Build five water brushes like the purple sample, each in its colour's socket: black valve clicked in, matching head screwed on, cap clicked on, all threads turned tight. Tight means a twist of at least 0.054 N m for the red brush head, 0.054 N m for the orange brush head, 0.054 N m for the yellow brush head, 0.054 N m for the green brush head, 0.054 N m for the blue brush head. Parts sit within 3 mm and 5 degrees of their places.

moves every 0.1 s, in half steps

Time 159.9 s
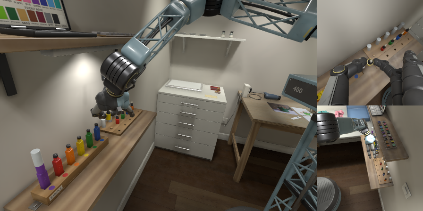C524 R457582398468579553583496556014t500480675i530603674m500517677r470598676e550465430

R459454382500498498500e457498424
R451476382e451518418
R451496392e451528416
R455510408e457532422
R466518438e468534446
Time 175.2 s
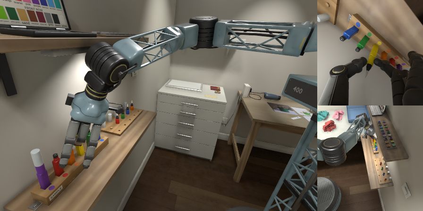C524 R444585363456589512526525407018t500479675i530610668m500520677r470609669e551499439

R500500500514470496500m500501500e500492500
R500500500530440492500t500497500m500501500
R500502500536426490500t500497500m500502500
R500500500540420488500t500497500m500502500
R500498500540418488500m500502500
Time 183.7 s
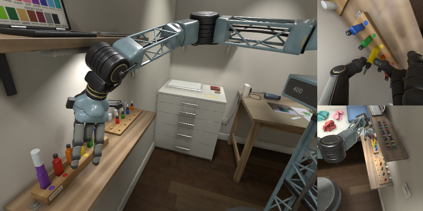C524 R445585364457589512548534419017t500479676i530608670m500519678r470606671e550495439

R498502500474556510500t500499500m500501500r500501499
R498500500492516504500t500498500r500502499
R502502500512474496500t500498500m500501500
R500500500528442492500t500498500m500501500
R500500500536426490500t500497500m500503500e496464492
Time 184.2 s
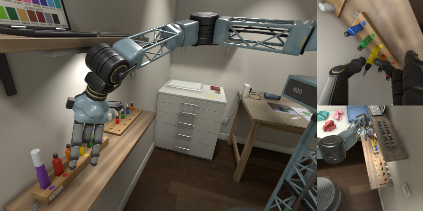C524 R444585364456589512550535421022t500476676i530605672m500521678r470608670e550495439

R500498500540420490500t500496500m500504500
R500500500540418488500t500497500
R500498500540418488500i500511492m500501500r500508494
R500498500540418488500i500510493r500509493e496462486
R502500500540420488500i500516488r500513490
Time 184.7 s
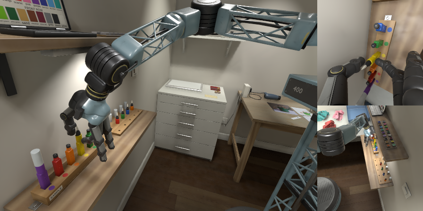C524 R444585364456589512589545489028t500473676i530611668m500524678r470614665e549485435

R500500500540420488500r500511491
R500498500540420488500i500507494m500501500e496464484
R500498502538422488500t500504500i500507494m500498500r500505496
R500500500532432490500t500506500m500495500
R500500500520458494500
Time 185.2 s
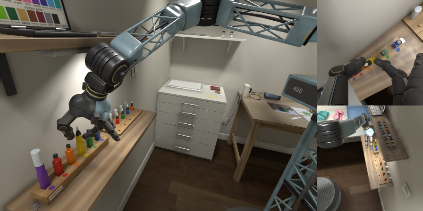C524 R444585364456589512578531554024t500476676i530624658m500523678r470625657e548476431

R502500498500502500500t500505500m500495500e500506502
R502500500480540506500t500502499m500498499
R500500500466566510500t500505498i500498502m500493497r500498502
R500500500462578512500t500508496i500494506m500487495r500493506
R500502500460582512500t500510496i500490508m500486495r500492507e502536514
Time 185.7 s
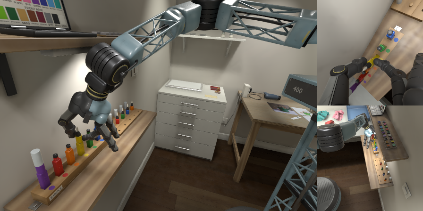C524 R445585364456589513590542513016t500480675i530621660m500519677r470621660e549480433

R498500498460580512500r500492507
R498500500460580512500i500492506r500492506
R498500496460582512500i500492505r500491506e504542514
R498500496460582512500i500492505r500493505
R498500498460582514500i500492505r500492505
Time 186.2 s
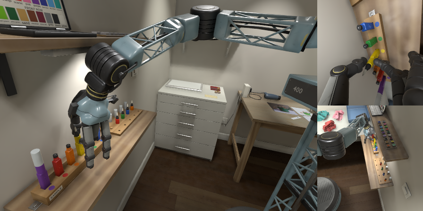C524 R445585364457590512567540438016t500480675i530608669m500519677r470610669e550490437

R496498498460580514500t500507497i500493504m500488496r500493504e506546514
R498498498464572512500t500503499i500499501m500495498r500498501
R498500498470562510500t500499500i500504497m500501500r500505497
R498498500488526506500i500505497
R498500500510482498500t500498500m500501500
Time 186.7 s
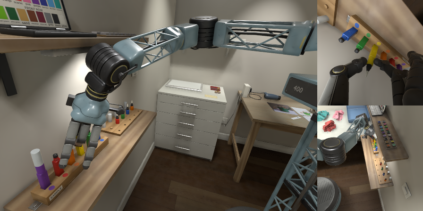C524 R444585363456589512529526408018t500479675i530608669m500520677r470610669e551499439

R498498500528446492500t500498500m500501500r500501499
R500500500536428490500t500497500m500502500e494462488
R500500500538420490500t500497500m500503500
R502500500540418488500t500497500
R500496500540420488500m500501500
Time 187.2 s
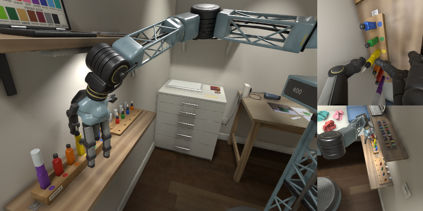C524 R444585363456589512578545456025t500475675i530609669m500523677r470610668e550489437

R500500500540420488500i500505497r500505497e496464488
R500500500540420488500t500499500i500510493r500510493
R500500502540418488500i500512491m500501500r500511492
R500500498540418488500i500510492m500501501r500507494e498470488
R502500500538422488500t500501501i500507494m500500501r500506494
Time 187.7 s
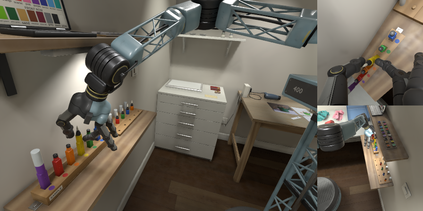C524 R444585363456589512586538533027t500474675i530622659m500524678r470620662e548479433

R500498500532432490500t500504501m500496501
R500498502526446492500t500504500m500495500
R500498500516470494500t500505500m500494500
R502500500506490498500t500503499m500497499
R500500500t500506498i500496503m500492497r500503497
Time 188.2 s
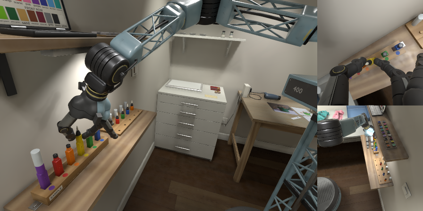C524 R444585363456589513572526564019t500478676i530624657m500520678r470619662e548475431

Rt500509497i500493506m500487495r500499501
R500500500500500500500i500492506m500485494r500495504
Rt500509497i500492506r500494505
R500500500494512502500i500492506r500493505
R498500500484532504500i500492505m500486495r500494504
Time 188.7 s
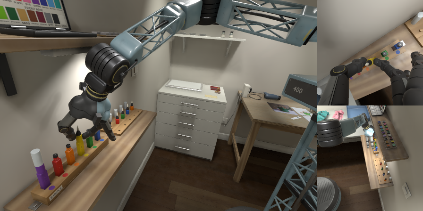C524 R444585364456589513575529559016t500479676i530613666m500519677r470610669e548475431

R498500500472554508500i500492505e504528516
R498500500464570510500i500492505
R500500498460578512500i500492505r500502498
R500500500460580514500t500510496i500492505
R500502498460582514500i500491504e504540516
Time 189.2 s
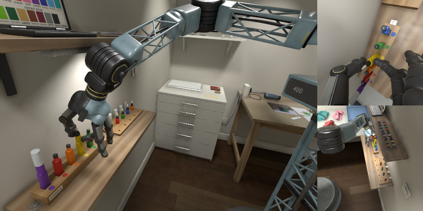C524 R444585364456589512589545493018t500478676i530601673m500519677r470602674e549482434

R498502500460582512500
R498502498460582512500i500495502
R498502500462580514500e506544516
R498504500462580514500
R498502500462580512500t500508497m500490497r500505497
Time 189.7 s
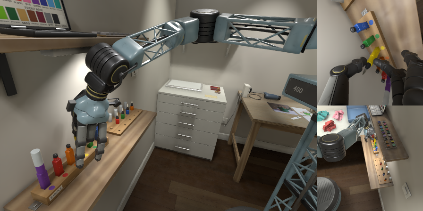C524 R444585363456589512554537424017t500479676i530595676m500519677r470602674e550493438

R498502500466570510500t500502499m500497499r500502499
R500502500474554510500t500499500i500501500m500501500r500501500
R500502502494512504500t500498501
R500502500514472496500t500498501
R498500500530440492500t500497501m500501500r500499501e496468492
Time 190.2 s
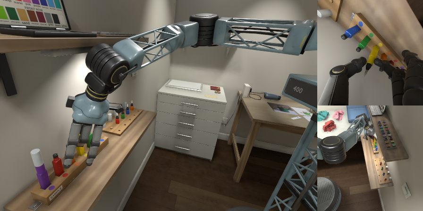C524 R444586363456589512540532414020t500477676i530596676m500520678r470602674e550496439

R500500500536424490500t500495500i500505497m500503500r500503498
R500500502540418488500t500495500m500504500r500504498
R500498500540418488500e494460486
R500498498540420488500t500499500i500510495m500501500r500509494
R500498502540420488500i500516491r500510493
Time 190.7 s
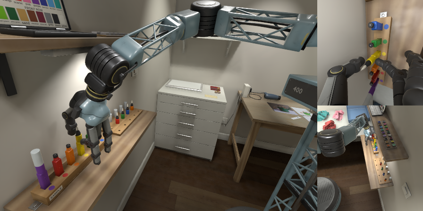C524 R444586363456589512585546476028t500473676i530605671m500524678r470608670e549486436

R500498502540420488500i500518488r500510493e496464486
R500500500540418488500i500514490r500510493
R502500498540418488500i500509492r500509493
R500500500536424488500t500504500i500507494m500498501r500509492
R500498500532436490500t500506500m500496501e498476488
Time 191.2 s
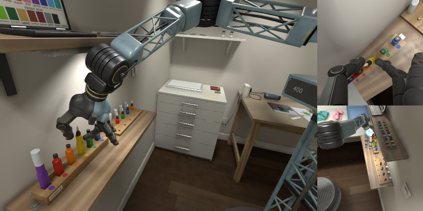C524 R444586363456589512582535545027t500473676i530621660m500524678r470621661e548477432

R500500500518462494500m500496500
R502500500498504500500t500505500i500503497m500494500
R500500500478544506500t500504499i500502498m500494498r500499501
R500500500466568510500t500507497i500499501m500489496r500493506e504530516
R500500500462578512500t500510496i500495504m500484494
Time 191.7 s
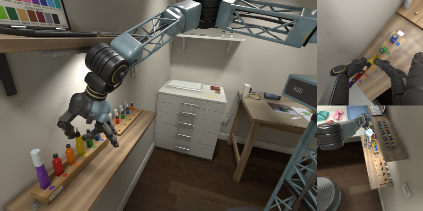C524 R444585364456589512586537535019t500479676i530621661m500520678r470623658e548478433

R500502498460582512500i500492506r500492506
R498500494458582512500t500509497i500491507r500492506e502540514
R498500488458582514500i500492506m500484494r500492506
R496500482458580514500i500492505r500492505
R494498476460576514500t500494502i500505496m500499500r500506496e500544508
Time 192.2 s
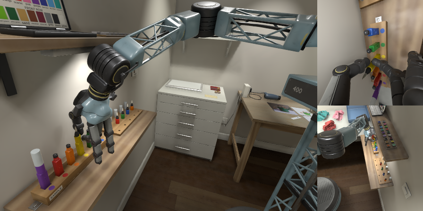C524 R445586367457589514579544458004t500488673i530609669m500515677r470611668e550487437

R498500496504494498500t500493503i500515488m500503502r500514489 B500500500
R498500498518464494500t500493503i500516487
Rm500507503
Rr500504496
R498502500m500507503
